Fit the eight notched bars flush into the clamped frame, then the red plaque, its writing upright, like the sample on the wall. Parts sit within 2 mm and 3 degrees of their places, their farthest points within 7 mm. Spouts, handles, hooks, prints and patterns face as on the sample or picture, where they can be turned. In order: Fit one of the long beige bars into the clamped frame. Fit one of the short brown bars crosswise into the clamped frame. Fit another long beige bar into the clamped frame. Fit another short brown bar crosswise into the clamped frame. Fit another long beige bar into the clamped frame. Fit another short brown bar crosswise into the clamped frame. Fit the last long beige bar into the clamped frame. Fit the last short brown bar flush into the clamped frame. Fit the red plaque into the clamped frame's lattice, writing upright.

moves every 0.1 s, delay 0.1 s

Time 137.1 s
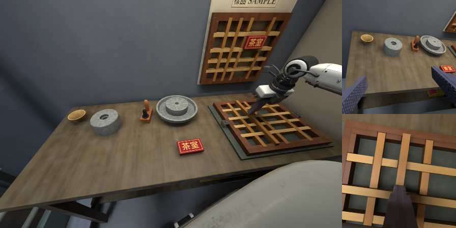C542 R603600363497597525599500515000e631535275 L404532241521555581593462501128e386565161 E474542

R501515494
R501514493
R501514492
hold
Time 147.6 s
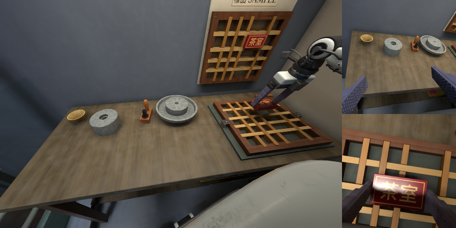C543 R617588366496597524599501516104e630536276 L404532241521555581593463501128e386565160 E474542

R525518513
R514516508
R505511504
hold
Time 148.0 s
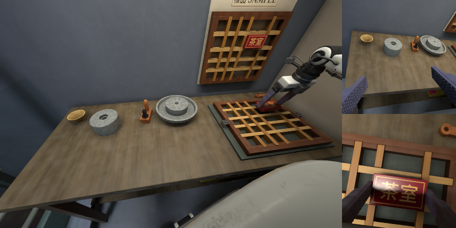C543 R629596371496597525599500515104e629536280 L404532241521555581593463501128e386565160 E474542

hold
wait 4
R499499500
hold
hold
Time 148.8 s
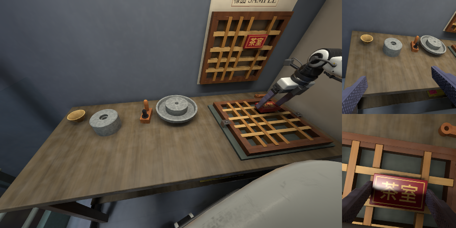C543 R629597372497597525599500515104e629536280 L404532241521555581593463501128e386565160 E474542

hold
R500503499
R500506499
R501506499
R500505500
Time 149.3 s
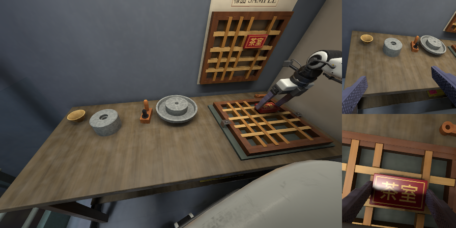C543 R629599372497597525599500515104e629536280 L404532241521555581593463501128e386565160 E474542

R500505500
R500504500
R500505500
R500507500
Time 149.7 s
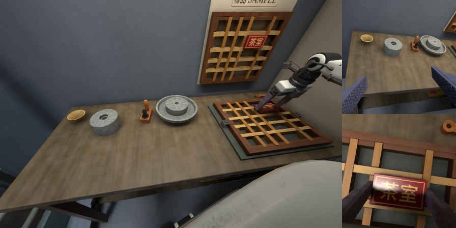C543 R629600372497597525599499515104e629536280 L404532241521555581593463501128e386565160 E474542

R500508499
R500508499
R500508500
hold
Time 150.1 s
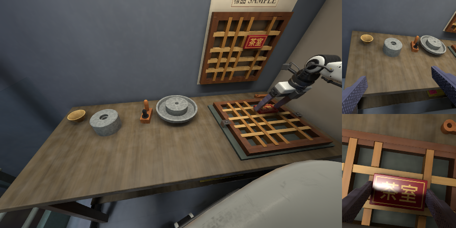C543 R630601372497596526599499515104e629536279 L404532241521555581593462501128e386565160 E474542

R500508500
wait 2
R500504500
R500500500498500500517
hold
R500499500
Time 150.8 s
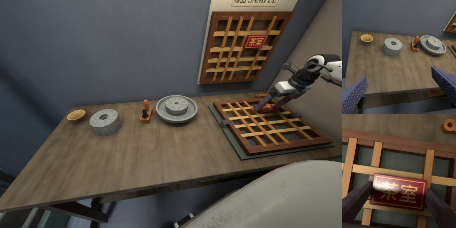C543 R629601372497597525599499515104e629536279 L404532241521555581593463501128e386565160 E474542

R500499499500500500500
hold
hold
R500499501
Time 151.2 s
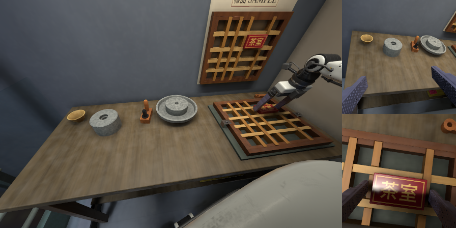C543 R629601371497597525599500514121e629536279 L404532241521555581593463501128e386565160 E474542

R500491501
R500484501500500500460
R499487505499500500460
R499494509498500500460
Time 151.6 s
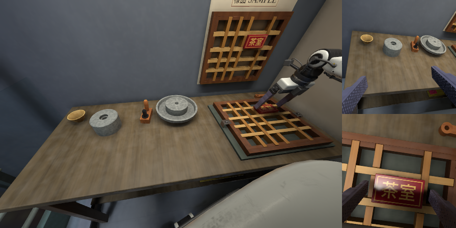C543 R629596372497597525599500515121e629536280 L404532241521555581593463501128e386565160 E474542

R499499507
hold
R500500500501500500460
R500500500500500500460
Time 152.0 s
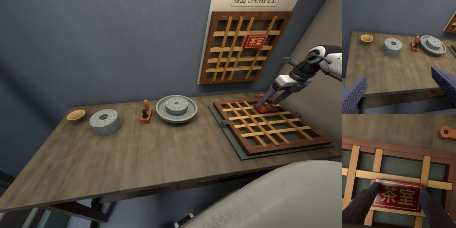C543 R629596374496597523599500515071e627537284 L404532241521555581593463501128e386565160 E474542

R500501500500500500460
R500500500500500500460
hold
R500500500
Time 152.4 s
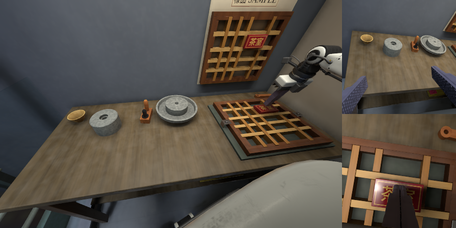C543 R629596374496597523599500515000e627537284 L404532241521555581593463501128e386565160 E474542

hold
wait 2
R500503500
R500506500
R500508500
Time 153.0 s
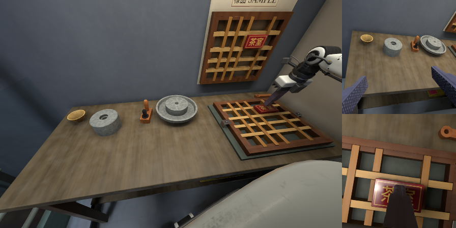C543 R629597374496597523599500515000e627537284 L404532241521555581593463501128e386565160 E474542

R500507500
R500506500
R500507500
R500508500
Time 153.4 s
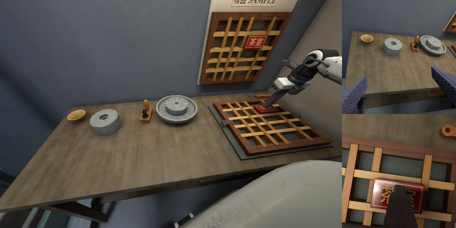C543 R629598374496597524599500514000e627537284 L404532241521555581593462501128e386565160 E474542

R500509500
R500511500
R500511500
R500511500
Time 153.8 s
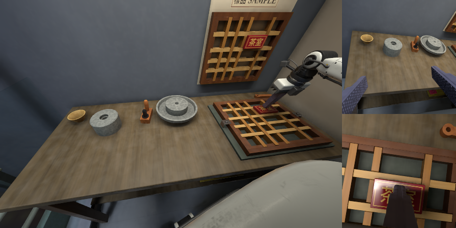C542 R629599374496597524599500514000e628537283 L404532241521555581593462501128e386565161 E474542

R500510500
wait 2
R500512500
R500513500
R500514500
R500515500
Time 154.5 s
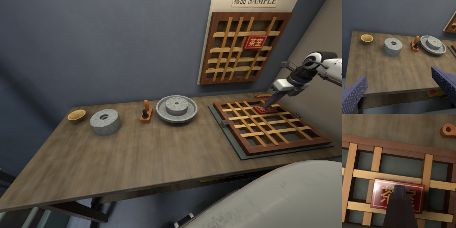C542 R629600375496597525599500514000e628537284 L404532241521555581593462501128e386565161 E474542

hold
hold
R500507500
R500499500499500500540
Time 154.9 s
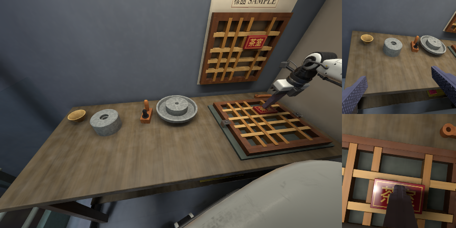C542 R629600375497597525599500514000e628537283 L404532241521555581593462501128e386565161 E474542

R500487499500500500540
R501473496501500500540
R502465486504500501540e509498480
R505463476508500501540e514497460
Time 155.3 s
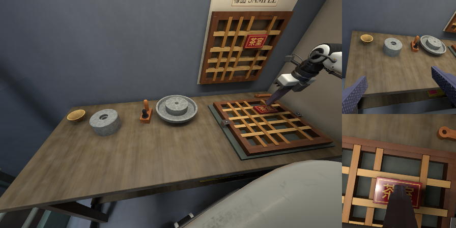C543 R629592373496597525599500515001e628536282 L404532241521555581593463501128e386565160 E474542

R508465467511500502540e515496446
R508469462512500502536e512497440
R508472460512500502500
R508474459513499502500
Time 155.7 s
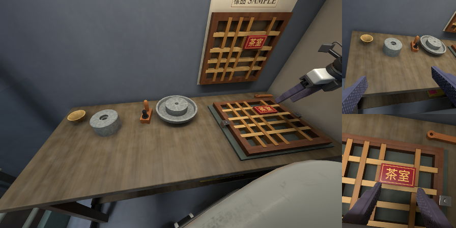C543 R633578358495591541599499514070e634536261 L404532241521555581593463501128e386566160 E474542

R508477459513499503500
R508480461512500503500
R506484468510500502500
R505489477507499501500e492515473
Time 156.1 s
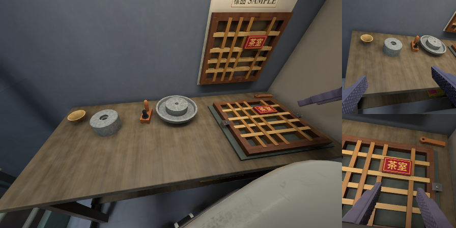C543 R636568340492581558599500514070e632540234 L404532241521555581593463501128e386566160 E474542

R503495488503499501500
hold
R500500500
hold
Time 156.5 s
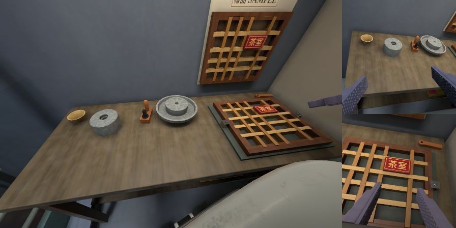C543 R637565335491578562599500515070e630544226 L404532241521555581593463501128e386565160 E474542

hold
hold
hold
hold
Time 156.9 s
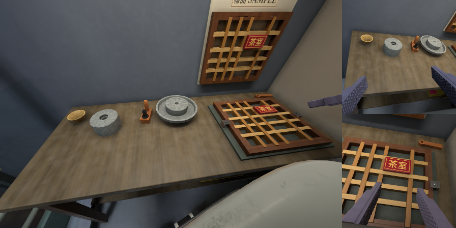C543 R637565335491578562599500515070e630543226 L404532241521555581593463501128e386565160 E474542

hold
hold
hold
hold
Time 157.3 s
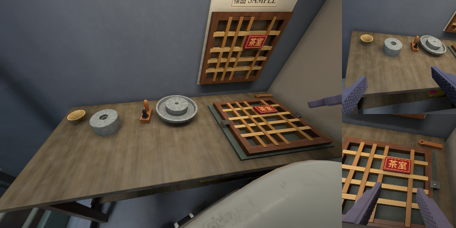C543 R637565335491578562599500515070e630543226 L404532241521555581593463501128e386565160 E474542

done
